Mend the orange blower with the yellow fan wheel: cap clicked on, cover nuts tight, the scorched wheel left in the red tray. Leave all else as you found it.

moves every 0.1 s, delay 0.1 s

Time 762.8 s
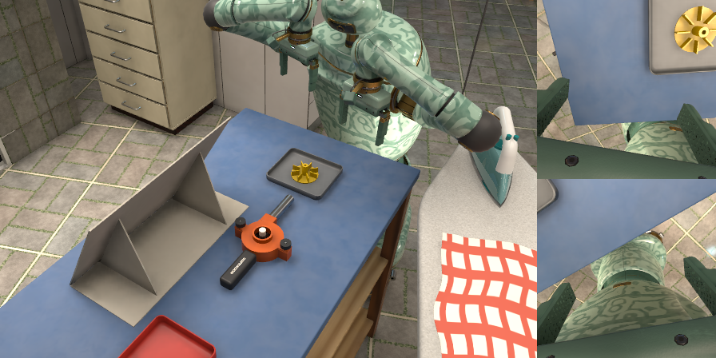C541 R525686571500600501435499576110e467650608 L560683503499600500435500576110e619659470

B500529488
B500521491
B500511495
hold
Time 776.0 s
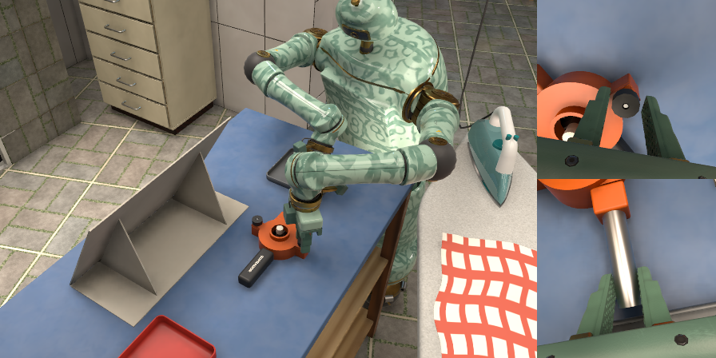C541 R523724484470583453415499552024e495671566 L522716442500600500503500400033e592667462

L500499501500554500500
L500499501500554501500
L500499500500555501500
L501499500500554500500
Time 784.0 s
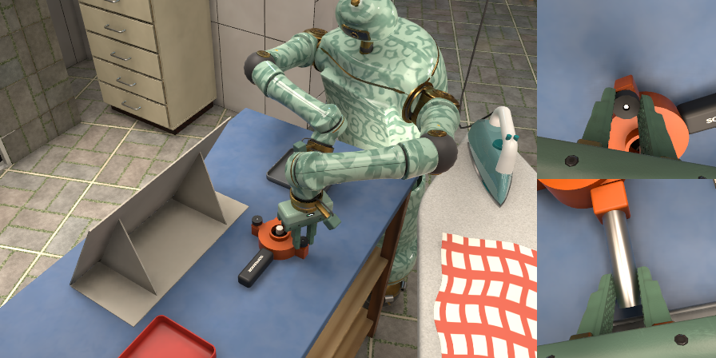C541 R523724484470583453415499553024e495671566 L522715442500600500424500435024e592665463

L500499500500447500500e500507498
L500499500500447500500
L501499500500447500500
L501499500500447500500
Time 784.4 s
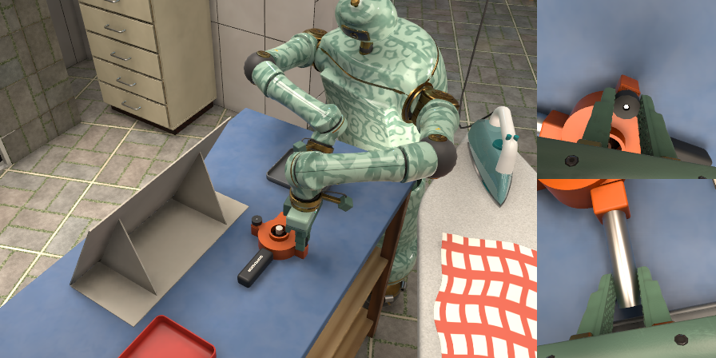C541 R523724484470583453415499553024e495671566 L522715442500600499481499402024e592667462

L501499500500447500500
L501499500500447500500
L501499500500446500500
L501499500500447500500
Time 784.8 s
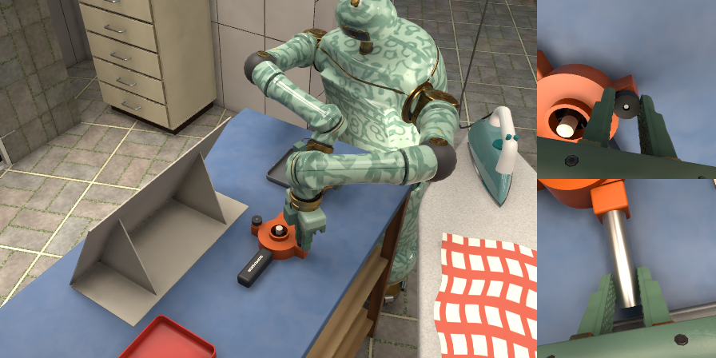C541 R523724484470583453415499553024e495671566 L522715442499600499555500417024e592669462

L501499500500447500500
L501499499500447500500
L501499499500447500500
L501499499500447500500
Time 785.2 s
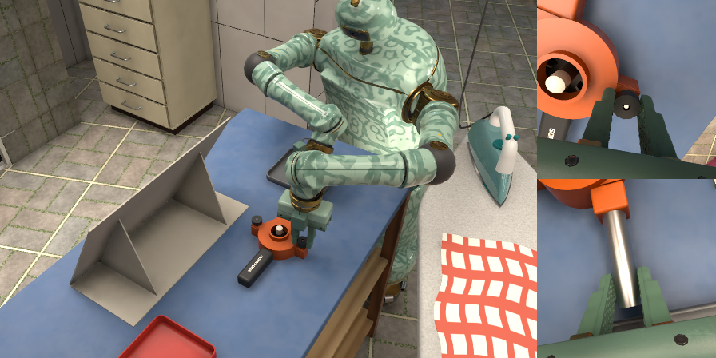C541 R523724484470583453415499553024e495671566 L522715442499600499598500479024e592671461

L501498499500446500500
L501498499500447500500
L501498499500447500500
L501498500500447500500
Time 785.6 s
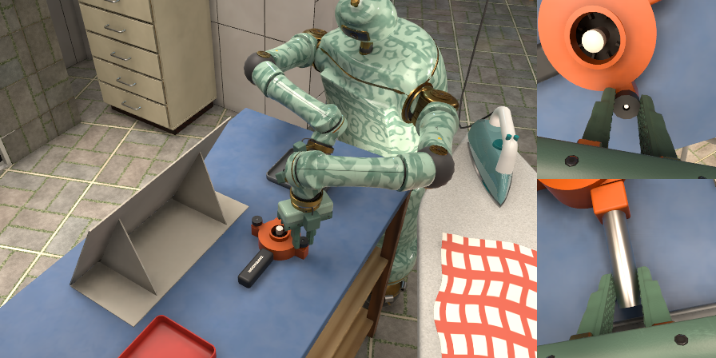C541 R523724483470583453415499553024e495671566 L522715442499600499578501562023e592674461

L501498500500447500500
L501498500500447500500
L501498500500447500500e497509500
L501498500501447500500
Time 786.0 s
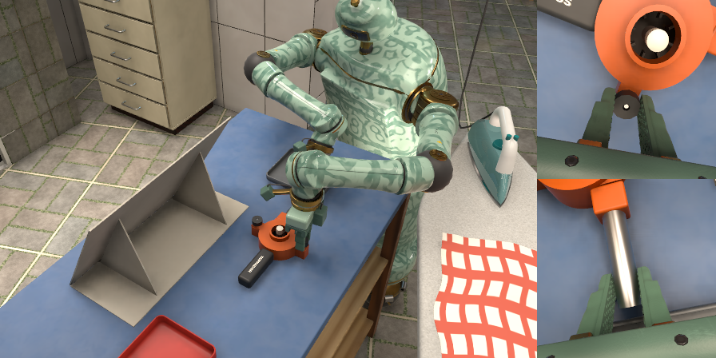C541 R523724483470583453415499552024e495671566 L522715442500600499522501598023e591677461

L501498500501447500500
L500498500500451500510
L500498500500469500500
L501498500500488500500
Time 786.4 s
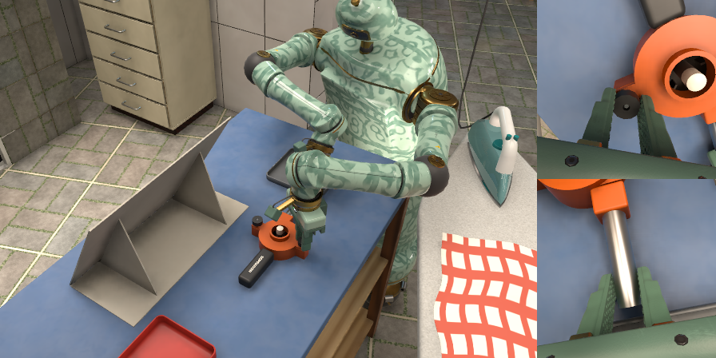C541 R523724484470583453415499552024e495671566 L522715441500600499452501588034e590679461

L501499501
L500499501500504500500
L500499501500523500500
L500499501500542500500
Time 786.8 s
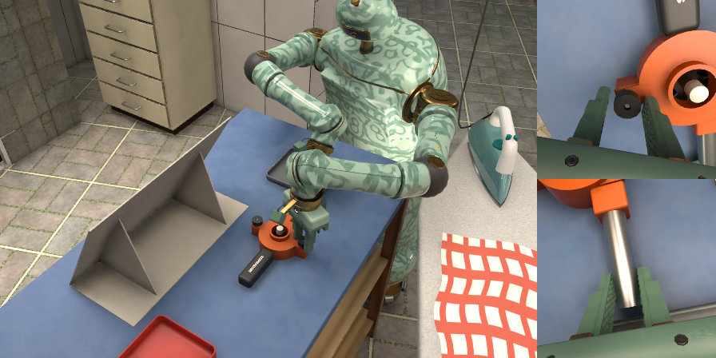C541 R523724484470583453415499552024e495671566 L522715441500600499453501588033e590679461

L501499501500552500500
L501500501500554500500
L500499501500554500500
L500499501500554500500
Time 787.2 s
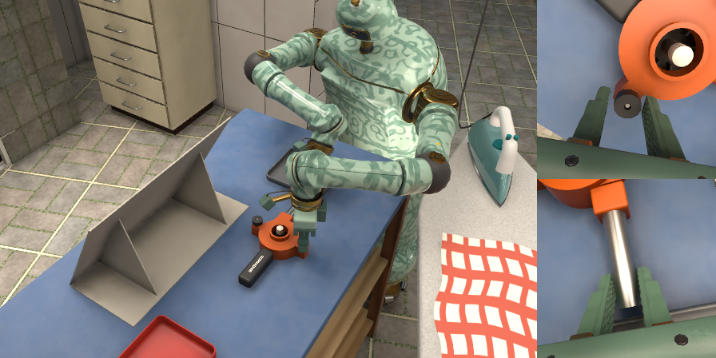C541 R523724484470583453415499552024e495671566 L522715442500600499535501594033e591676461

L500499500500554500500
L501499500500554500500
L500499501500554501500
L500499501500555501500
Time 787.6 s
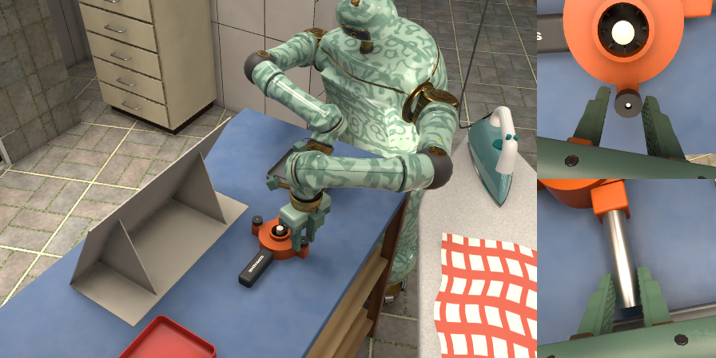C541 R523724484470583453415499552024e495671566 L522715441500600499587500549033e591673461

L500499501500554500500
L501499501499554500500
L500499501500554501500
L501499500500554500500
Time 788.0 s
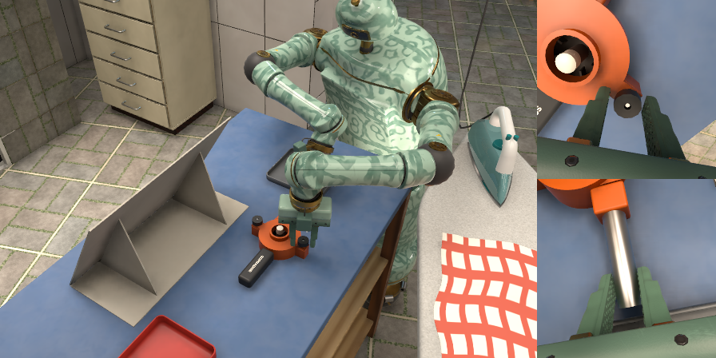C541 R523724484470583453415499552024e495671566 L522715442500600499596500472033e592670462

L500499500500554500500
L500499501500554500500
L500499501500553501500
L501499501500554501500
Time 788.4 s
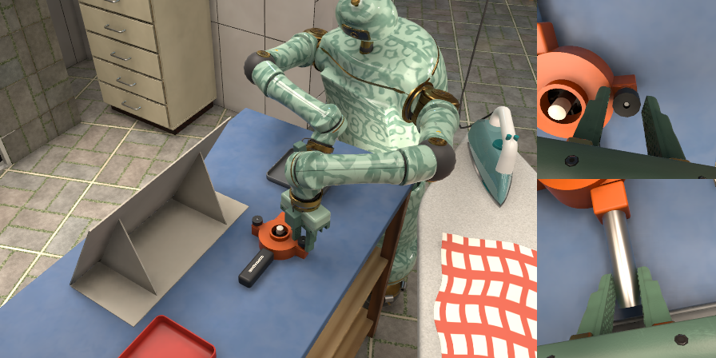C541 R523724484470583453415499552024e495671566 L522715442500600500548500412033e592668462

L501499500500554500500
L500499501500554500500
L500499501500554500500
L501499500500554501500
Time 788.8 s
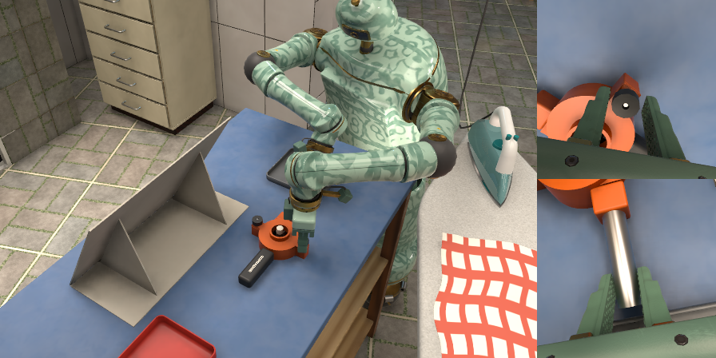C541 R523724484470583453415499552024e495671566 L522715442500600500461500408033e592666463

L501499500500554501500
L501500501500554500500
L500499501500554500500
L500499501500554500500
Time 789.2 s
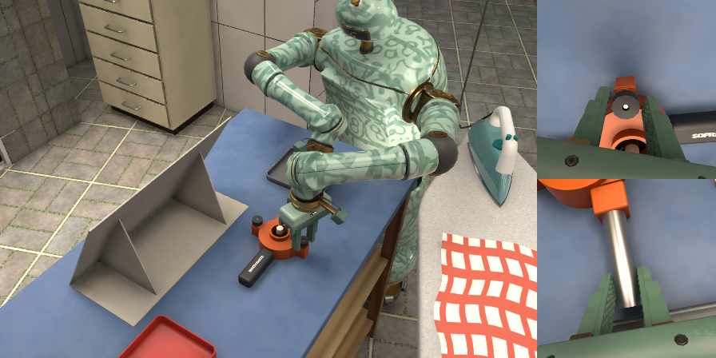C541 R523724484470583453415499552024e495671566 L522715442500600500411500454033e592664463

L500499500500554500500
L500499501500551500500
L500499501500532500500
L501499501500512500500
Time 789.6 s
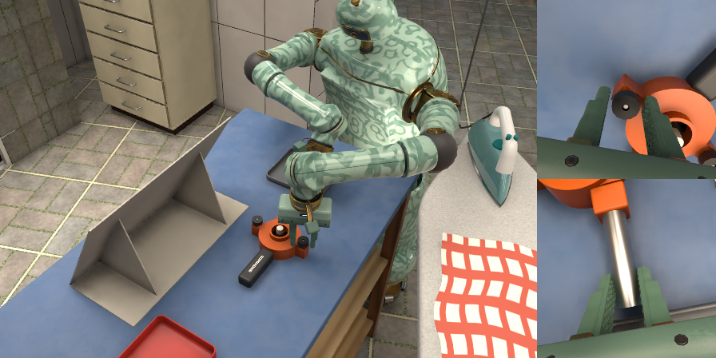C541 R523724484470583453415499552024e495671566 L522715442500600500403500526033e591663464

hold
L501499500500500500466
hold
hold
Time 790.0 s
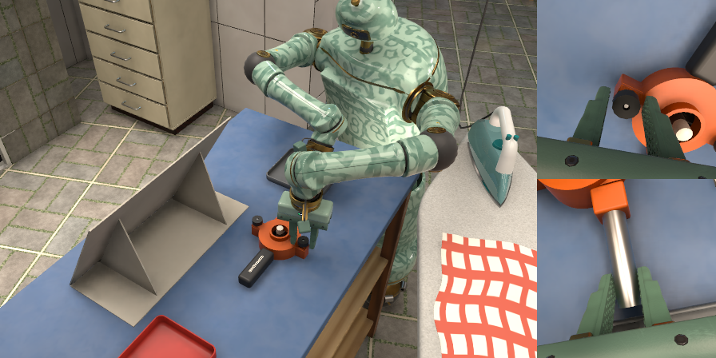C541 R523724484470583453415499552024e495671566 L522715441500600500405500531024e592663464

hold
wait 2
L500499501500478500500
L500499501500457500500
L500499501500448500500
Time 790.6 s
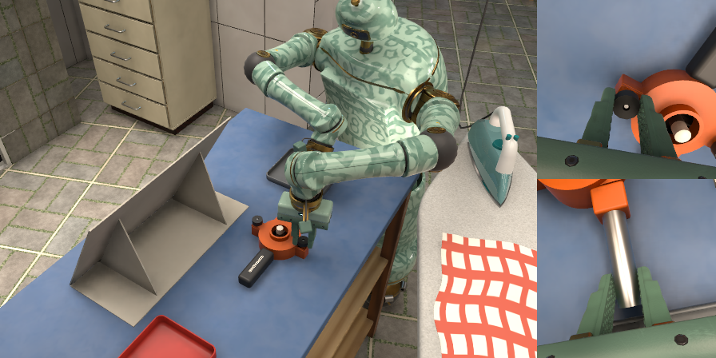C541 R523724484470583453415499552024e495671566 L522715441500600500400500510024e592663463

L500499501500447500500
L500499501500447500500
L500499501500448500500
L500499500500448500500
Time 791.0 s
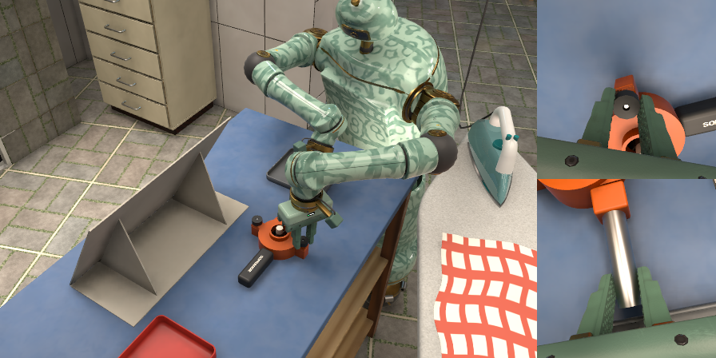C541 R523724484470583453415499553024e495671566 L522715441500600500422500438024e592665463

L501499500500447500500e501506498
L501499500500447500500
L501499500500447500500
L500499500500447500500
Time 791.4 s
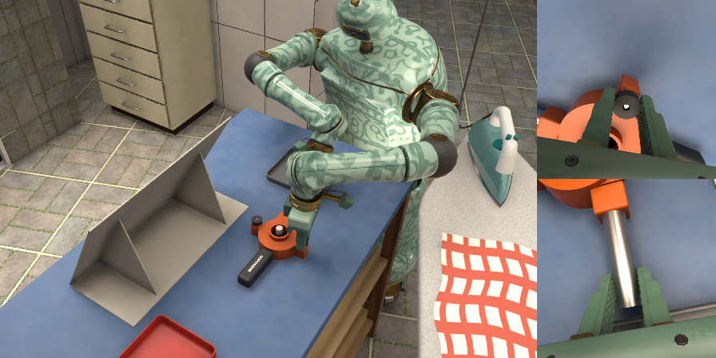C541 R523724484470583453415499553024e495671566 L522715442499600499487499401024e592667462

L500499500500447500500
L501499500500447500500
L501499500500448500500
L501499500501447500500
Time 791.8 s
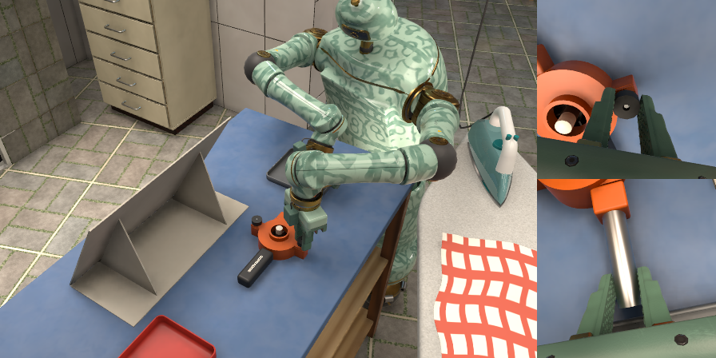C541 R523724484470583453415499553024e495671566 L522715442499600499560500420024e592669462

L501499500501447500500
L501499500500447500500
L501499499500448500500
L501499499500448500500
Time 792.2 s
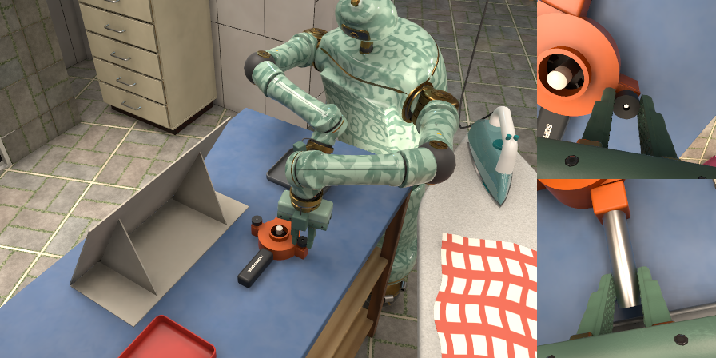C541 R523724484470583453415499553024e495671566 L522715442499600499599501485024e592671461

L501499499500447500500
L501498499500447499500e497510499
L501498499500447499500
L501499500500447500500
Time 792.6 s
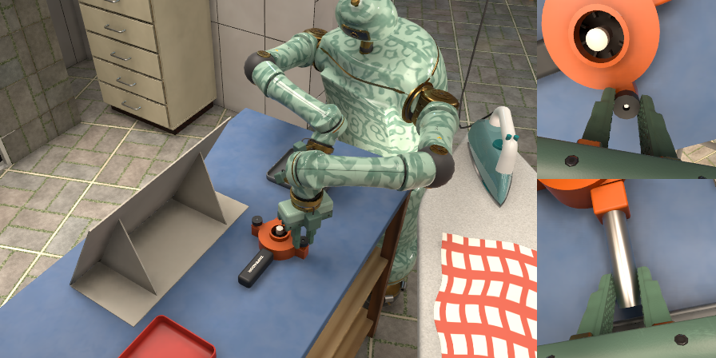C541 R523724483470583453415499553024e495671566 L522715442500600500575500566024e591674461

L501498500500448500500
L501499500500448499500
L501499500500447499500
L501499500500447500500
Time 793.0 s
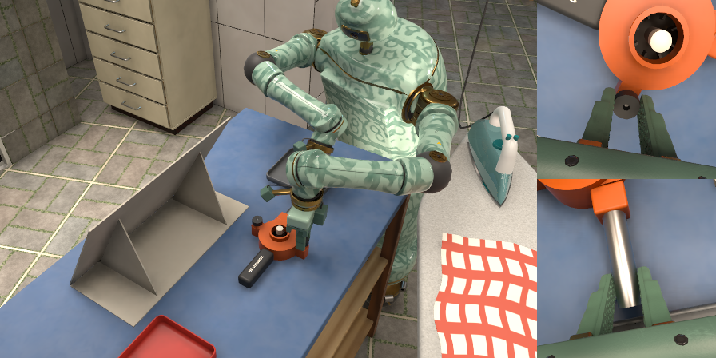C541 R523724484470583453415499552024e495671566 L522715442500600500517500599024e590677461

L500498500500451500500
L500495500500469500500
L501490500
L501486501
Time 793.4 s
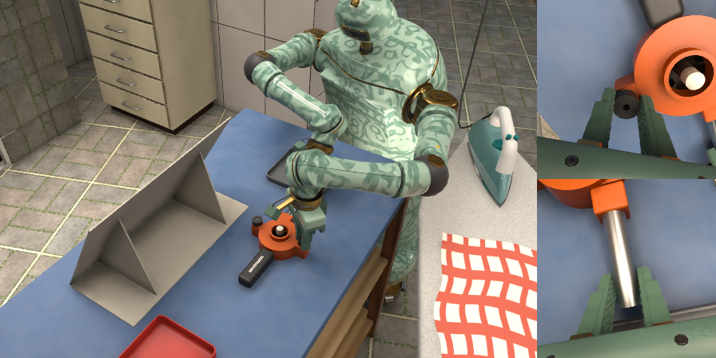C541 R523724484470583453415499552024e495671566 L522714441500600500461500592024e590678461

L500485501
L500489501
hold
hold
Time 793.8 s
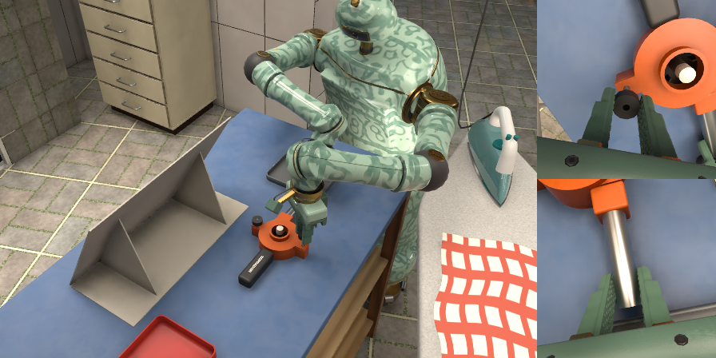C541 R523724484470583453415499552024e495671566 L522709441500600499462500592024e589675461

hold
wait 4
L507493502500521500500
L514488503499542500500
L521488503499552500500
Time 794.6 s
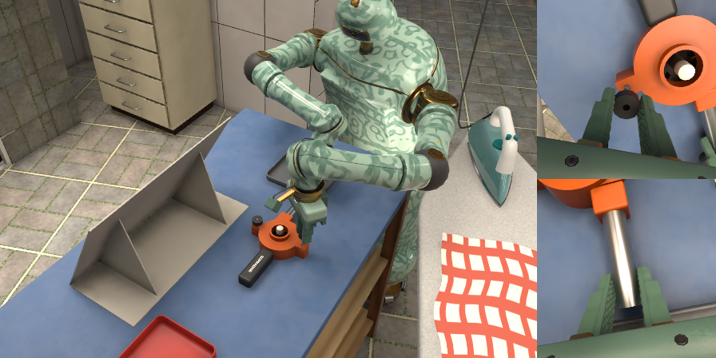C541 R523724484470583453415499552024e495671566 L525707442500600499491501600024e593673461

L523494504500553499500
L525499504501554499500
L524502504500554499500
L522508503500553500500
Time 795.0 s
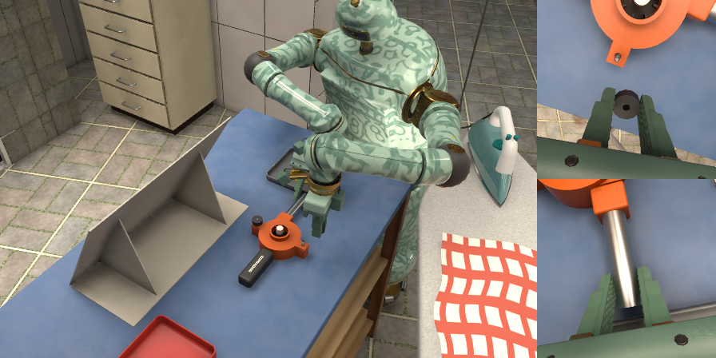C541 R523724484470583453415499552024e495671566 L534706443500600499556501583024e604670459

L519514503500553500500
L514519502500554499500
L509521502500553499500
R500499501 L505524501501548500500
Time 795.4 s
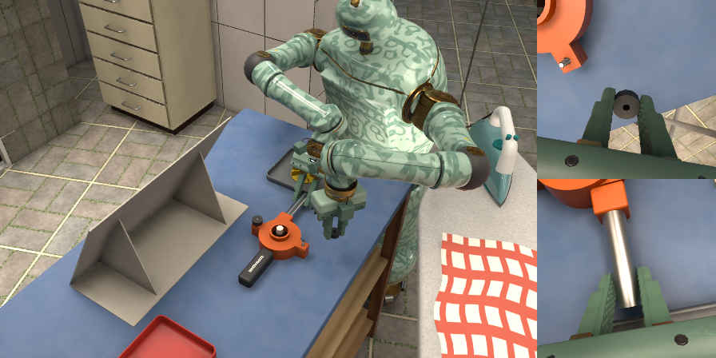C541 R523724484470583453415499552024e495671566 L540713444500600499598500518024e611672458

L502525501501541500500
L501522501500525500500
L501517501499509501512
L501510501
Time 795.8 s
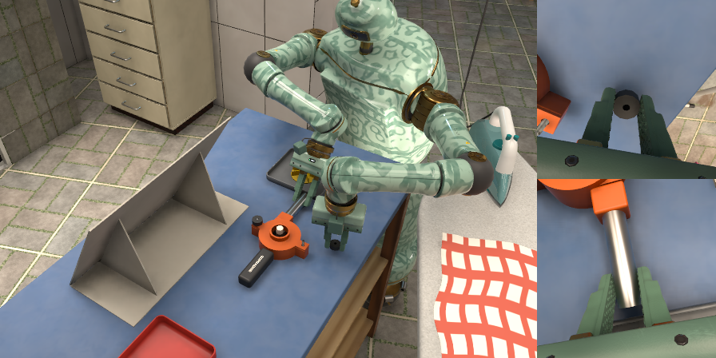C541 R523724484470583453415499552024e495671566 L541723444500600499595500470032e613676457

hold
hold
hold
L500499500
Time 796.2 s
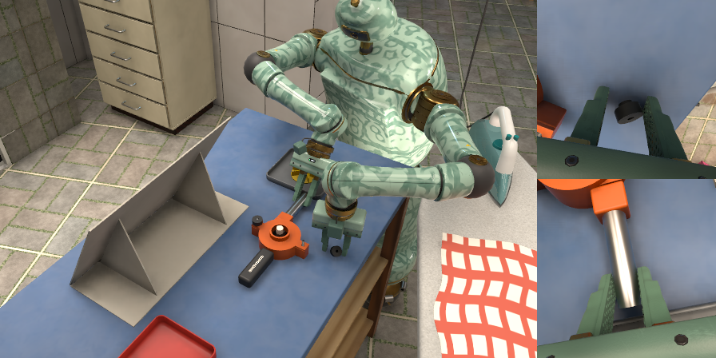C541 R523724484470583453415499552024e495671566 L541724444500600499595500470036e613676457

hold
hold
hold
L501496501
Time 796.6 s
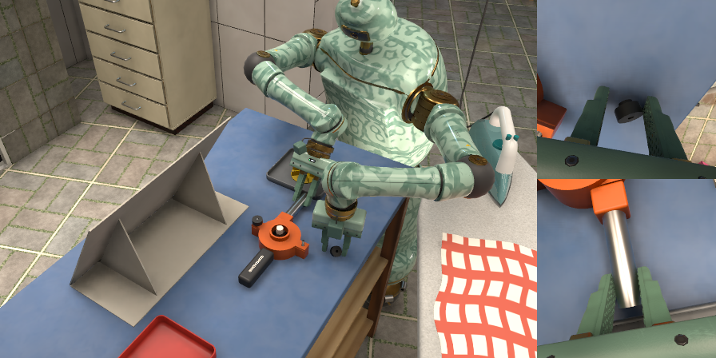C541 R523724484470583453415499552024e495671566 L541724444500600499595500470036e613676457

L502492500
L501489498
L499490497500503500500
L498493498500522500500
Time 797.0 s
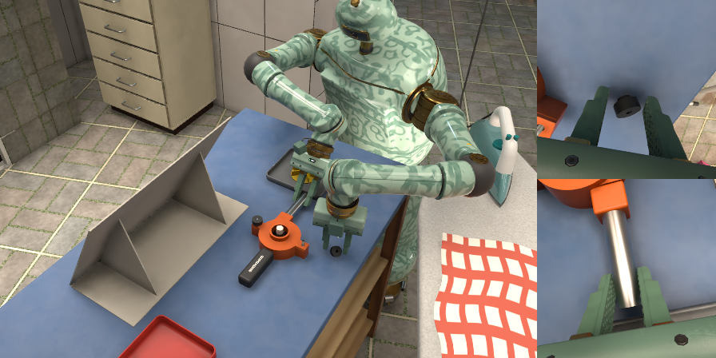C541 R523724484470583453415499552024e495671566 L541721443499600499595500469036e613675458

L499497499500543499500
L500499500500553500500
L500499501500552500500
L499499505500533500500
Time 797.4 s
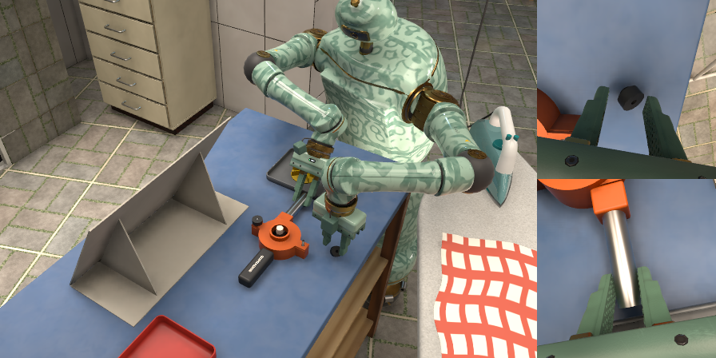C541 R523724484470583453415499552024e495671566 L541720443500600499561500421036e612672458

L497499509500512500500
L496499510
L497499508
L498499506
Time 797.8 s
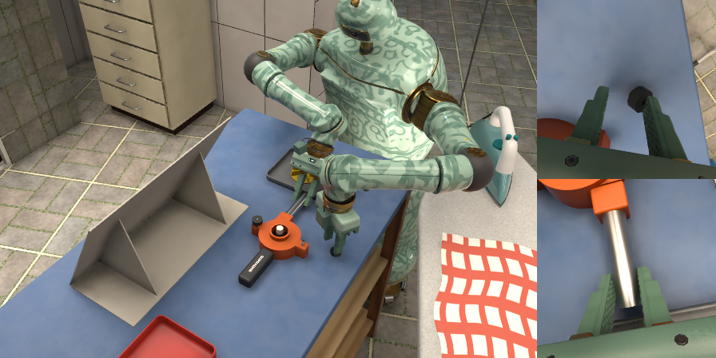C541 R523724484470583453415499552024e495671566 L540720446500600499544499410036e611672458

L499500504
L499500503
hold
hold
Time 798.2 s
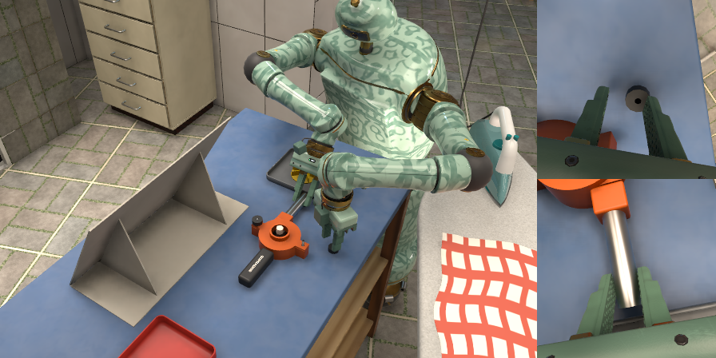C541 R523724484470583453415499552024e495671566 L539720447500600499544499410036e611672458

hold
L500485500500508500500
L497472501500518500503
L488469504500531500500
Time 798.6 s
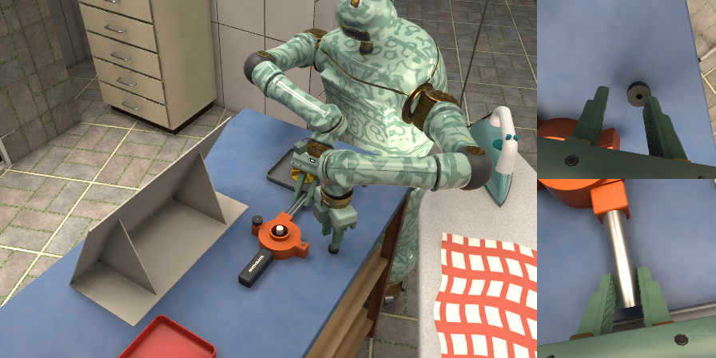C541 R523724484470583453415499553024e495671566 L538715448500600499533500406037e610669459

L478474507500542500504
L470482509500547500500
L467488510500548500500
L465494510500549500500
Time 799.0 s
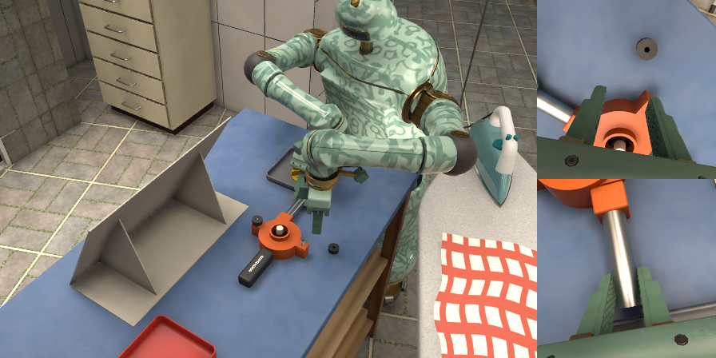C541 R523724484470583453415499552024e495671566 L527707451500600500469500405041e598662462

L464497510500549501505
L464499510500549501500
L464499510500549501500
L464499511500548500500
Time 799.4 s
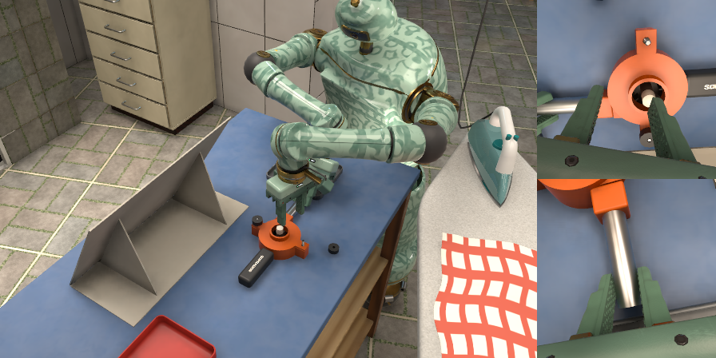C541 R523724484470583453415499553024e495671566 L511706454500600500414500449046e582659468

L464499510500548500504
L467499510500544501500
L473500508500536501500
L484499505500522501500
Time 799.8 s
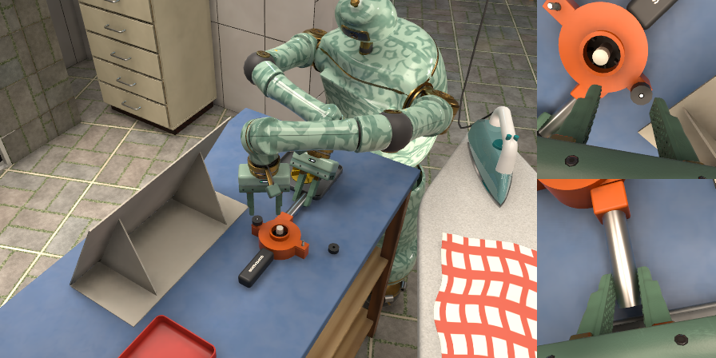C541 R523724484470583453415499552024e495671566 L497706458501600500400501510050e567660478

hold
hold
L501500500499500500500
L500501500499500500486
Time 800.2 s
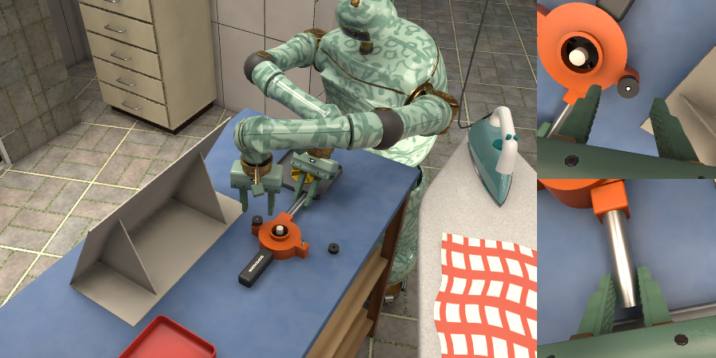C541 R523724484470583453415499552024e495671566 L496706458500600499401500517050e565660479

L500510500
L500520500500499500500
L500523500
L500518501
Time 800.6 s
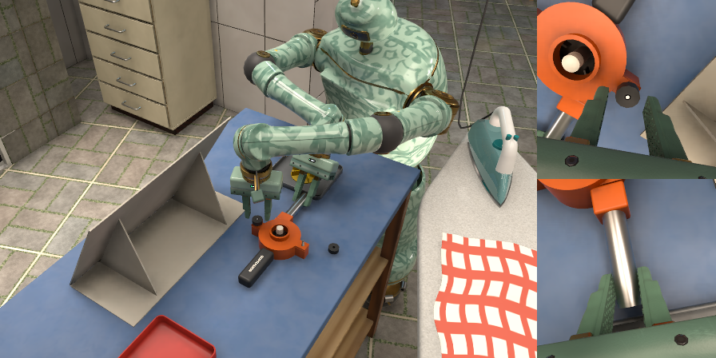C541 R523724484470583453415499553024e495671566 L496714458501600499401501516036e566663477

L500510501
hold
hold
L501499501500500500464
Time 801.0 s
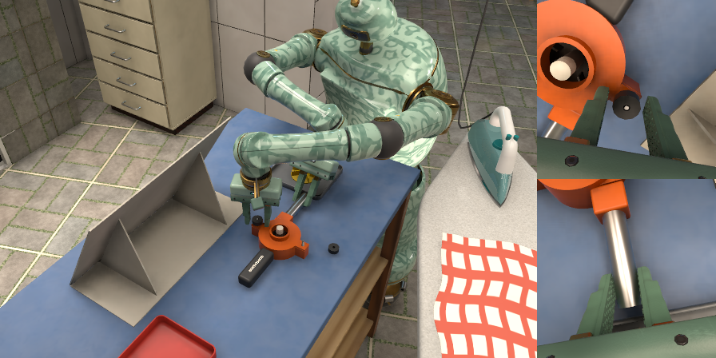C541 R523724484470583453415499552024e495671566 L496716458500600499401501516036e566665476

hold
hold
hold
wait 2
L501499500500477500500
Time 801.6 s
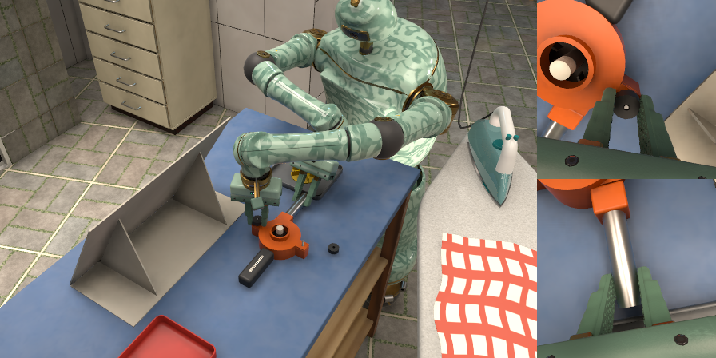C541 R523724484470583453415499552024e495671566 L496716458500600499401501516023e566665476

L501499500500454500500
L501499500500444500500
L501499500500443500500
L501499500499443500500
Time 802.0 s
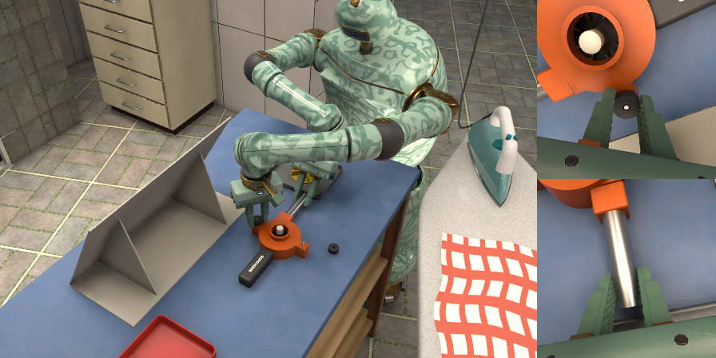C541 R523724484470583453415499552024e495671566 L496716458500600500416500445023e566666476

L501499500499444500500
L501498500499444500500
L501498500499443500500
L501498500499443499500
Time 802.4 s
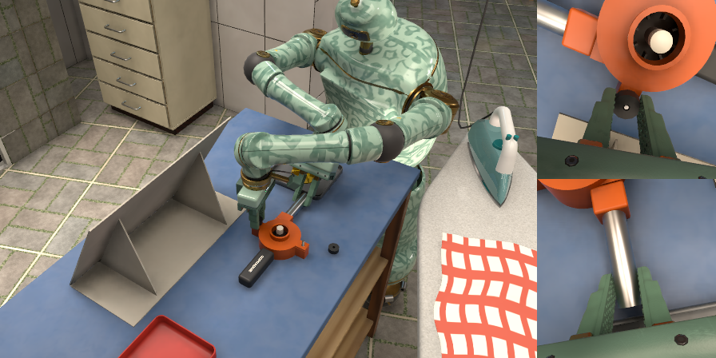C541 R523724484470583453415499552024e495671566 L496716458500600500484500401023e567666475

L501498501499444499500
L500498501499444500500
L501498501500443500500
L501498500500443500500
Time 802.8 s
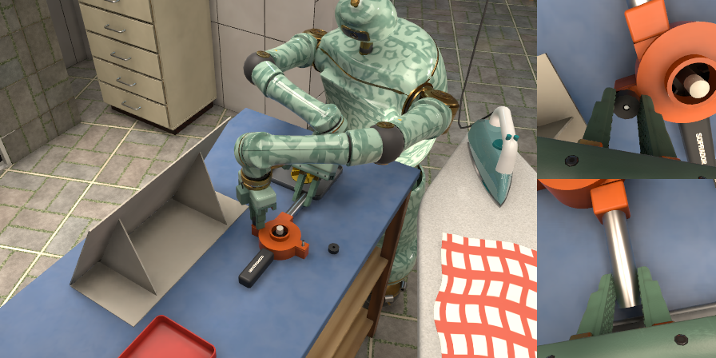C541 R523724484470583453415499552024e495671566 L496716458499600499562500421023e567668475

L501498500500443499500
L501498500500444499500e498507500
L501498500500444499500
L501498500500444500500
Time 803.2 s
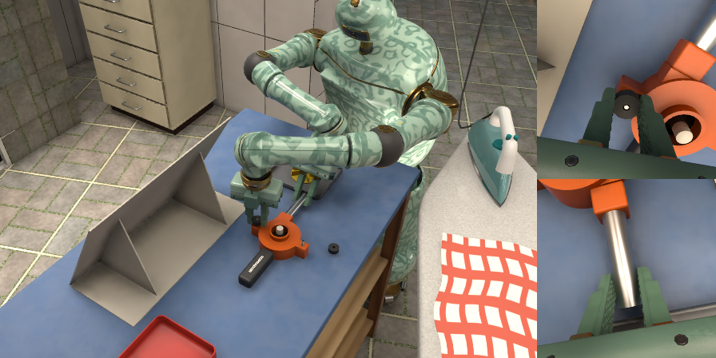C541 R523724484470583453415499552024e495671566 L496716458500600499600500492023e566670475

L501498501500444500500
L501498501500443499500
L501498500500443499500
L501498500500444500500
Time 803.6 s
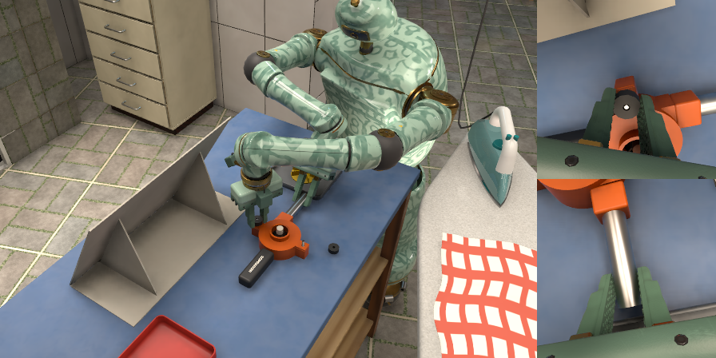C541 R523724484470583453415499552024e495671566 L496716458500600499566501576023e566672474

L501498500500444500500
L501498501500444500500
L501498501500447500510
L501498500500466500500
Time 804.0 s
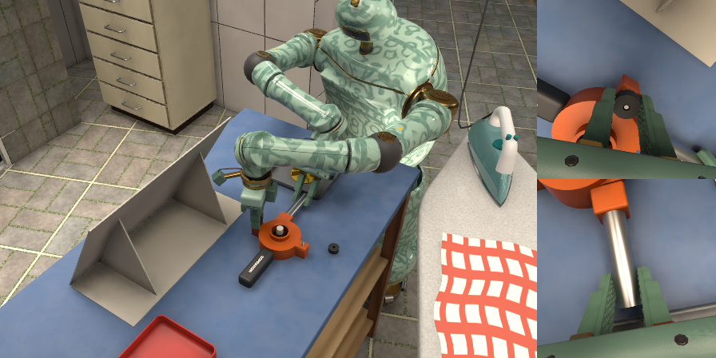C541 R523724484470583453415499552024e495671566 L496716458500600499501501600033e566673474

hold
hold
L500499501500504500500
L500499501500522500500
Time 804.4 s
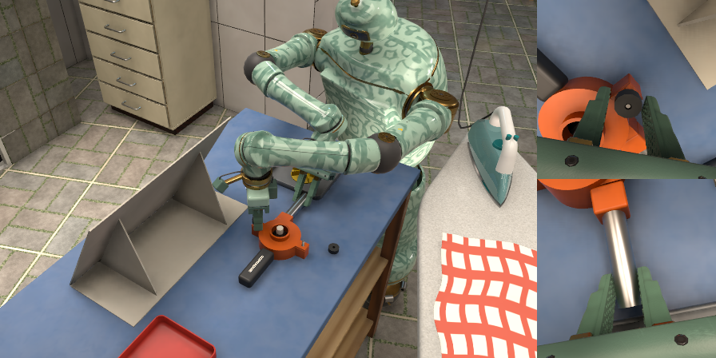C541 R523724484470583453415499552024e495671566 L496715458500600499492501600033e566673474

L500499501500542500500
L501499501500552500500
L501499501500554500500
L501499501500554500500
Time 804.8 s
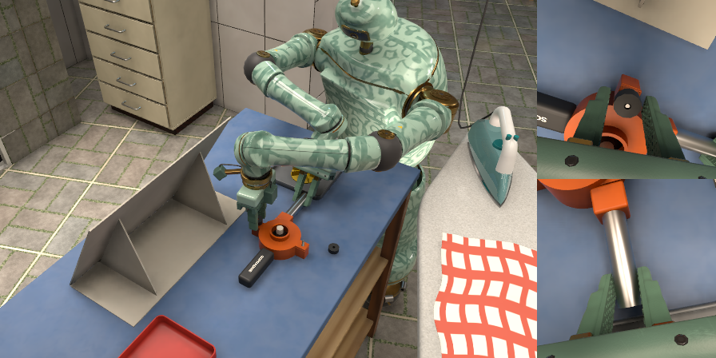C541 R523724484470583453415499552024e495671566 L496715458500600499557501582033e566672474

L500499501500554500500
L500499501500555500500
L500499501500554500500
L501499500500554500500
